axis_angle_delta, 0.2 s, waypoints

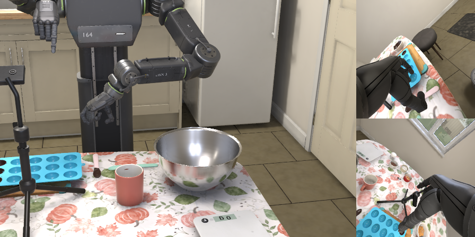R 545 -162 423, 0 0 -100, 100 0 0, 61, tips 13 -11 103, 13 89 104, 5 37 63, -8 34 56, -18 32 50. L 402 -53 118, -1 -2 -100, -1 100 -2, 30, tips 13 -10 92, 13 -68 92, 5 -37 63, -8 -34 56, -18 -33 50. Camera 1895 -89 772, -90 18 -39, 19 98 1

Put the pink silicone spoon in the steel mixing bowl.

right position: 0.0 0.0 0.0; gripper: 6.1; thumb: 0.0 0.0 0.0; index: 0.1 0.0 0.0; middle: 0.0 -0.1 0.1; ring: 0.0 0.0 0.0; little: 0.0 0.0 0.0
left position: 1.4 -1.2 -5.9; rotation: -0.24 -0.97 0.05 0.8; gripper: 1.8; thumb: 0.1 -0.8 -0.1; index: 0.1 0.7 0.0; middle: 0.0 0.1 0.1; ring: 0.0 0.0 0.0; little: 0.0 0.0 0.0
